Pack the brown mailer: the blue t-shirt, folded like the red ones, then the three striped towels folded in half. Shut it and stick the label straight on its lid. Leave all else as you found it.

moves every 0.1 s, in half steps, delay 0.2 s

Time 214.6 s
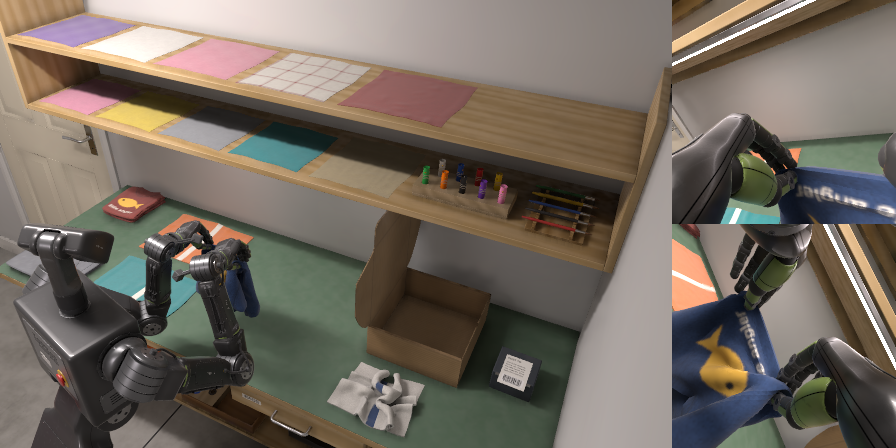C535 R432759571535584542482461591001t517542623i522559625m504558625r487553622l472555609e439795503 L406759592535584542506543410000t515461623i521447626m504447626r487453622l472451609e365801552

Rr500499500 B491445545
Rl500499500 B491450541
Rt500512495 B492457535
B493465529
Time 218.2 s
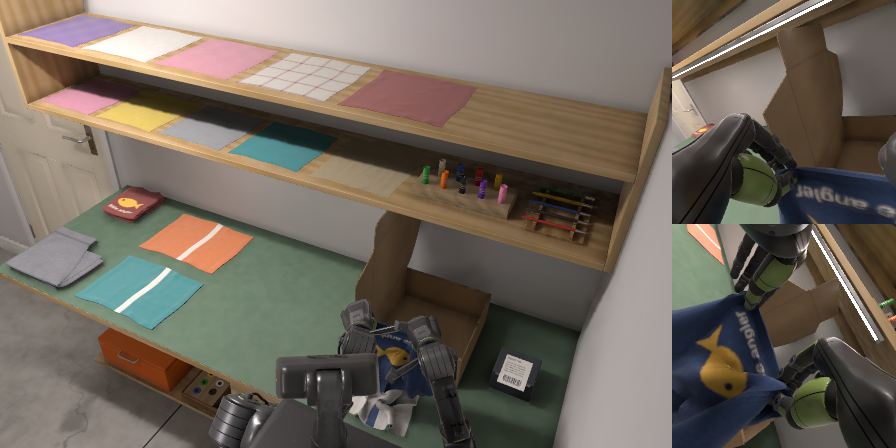C535 R559759497525584549464461585001t517542623i521558626m504558625r487552622l472554609e579795432 L529759512525584549524543413000t515461623i521447626m504447626r487453622l472451609e497801465

B500492500
hold
hold
hold
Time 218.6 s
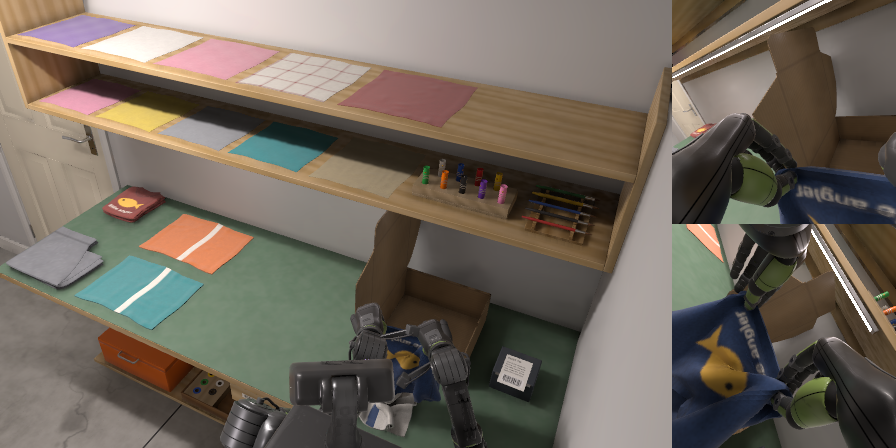C535 R562759495525584549464461585001t517542623i521558626m504558625r487552622l472554609e583795430 L532759510525584549525543413000t515461623i521447626m504447626r487453622l472451609e501801463

R499498497
hold
hold
hold
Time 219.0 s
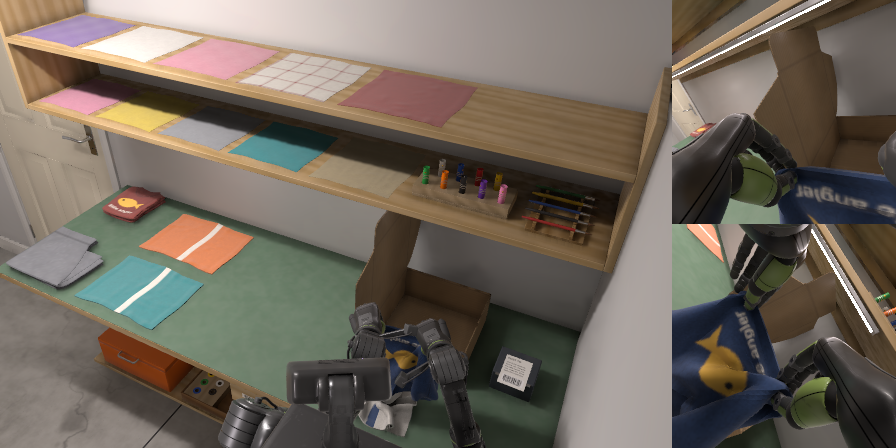C535 R562759495525584549464461585001t517542623i521558626m504558625r487552622l472554609e583795430 L532759511525584549525543413000t515461623i521447626m504447626r487453622l472451609e501801463

hold
hold
hold
hold
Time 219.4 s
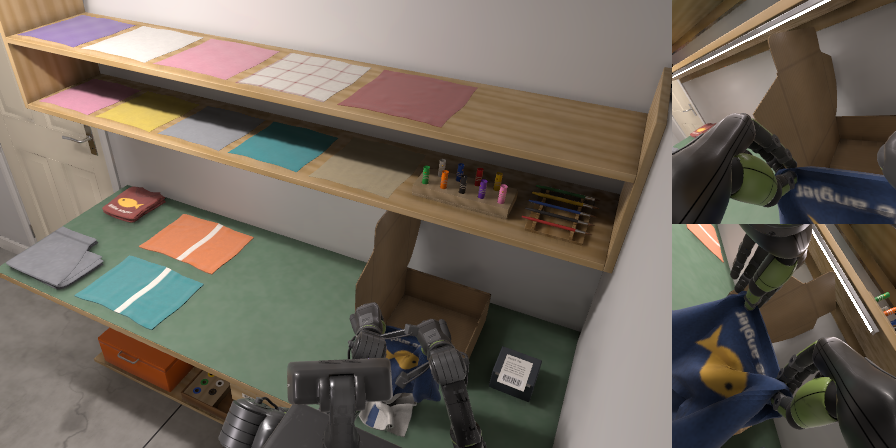C535 R562759495525584549464461585001t517542623i521558626m504558625r487552622l472554609e583795430 L532759511525584549525543413000t515461623i521447626m504447626r487453622l472451609e501801463

hold
hold
hold
hold
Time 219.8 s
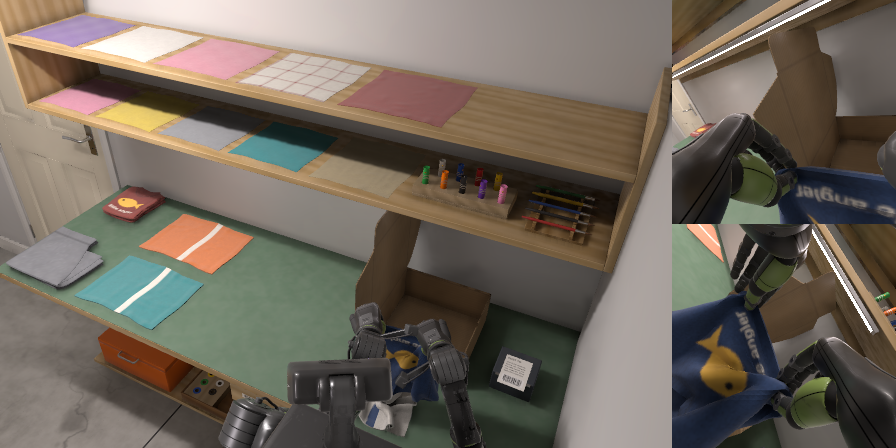C535 R562759495525584549464461585001t517542623i521558626m504558625r487552622l472554609e583795430 L532759511525584549525543413000t515461623i521447626m504447626r487453622l472451609e501801463

hold
hold
hold
hold
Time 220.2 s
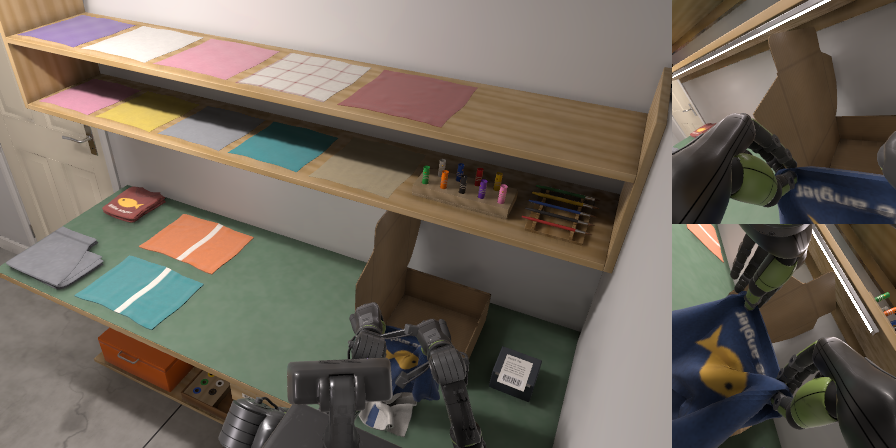C535 R562759495525584549464461585001t517542623i521558626m504558625r487552622l472554609e583795430 L532759511525584549525543413000t515461623i521447626m504447626r487453622l472451609e501801463

hold
hold
hold
hold
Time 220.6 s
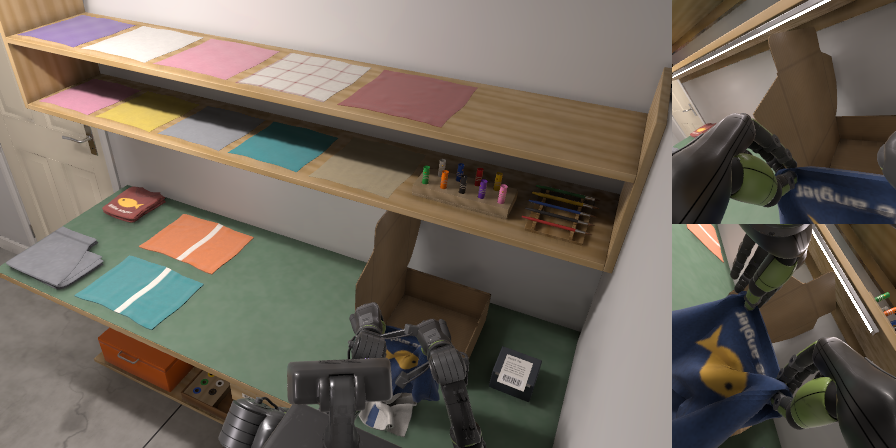C535 R562759495525584549464461585001t517542623i521558626m504558625r487552622l472554609e583795430 L532759511525584549525543413000t515461623i521447626m504447626r487453622l472451609e501801463

hold
hold
hold
hold
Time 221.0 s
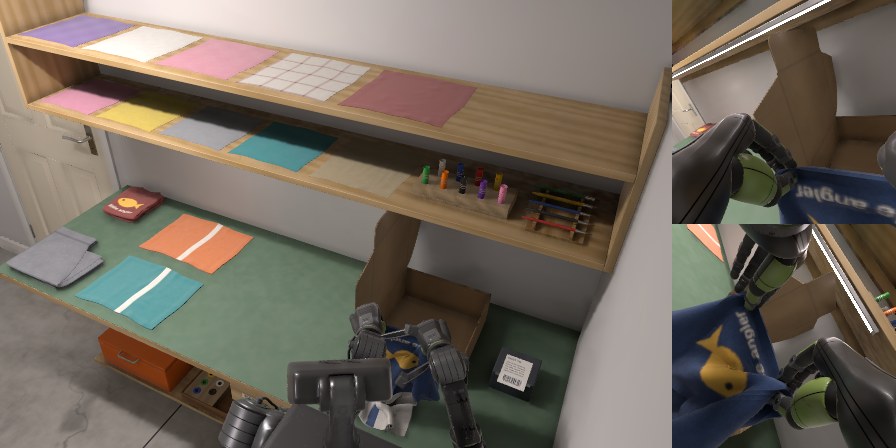C535 R562759495525584549464461585001t517542623i521558626m504558625r487552622l472554609e583795430 L532759511525584549525543413000t515461623i521447626m504447626r487453622l472451609e501801463

hold
hold
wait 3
B504499500
B512499500
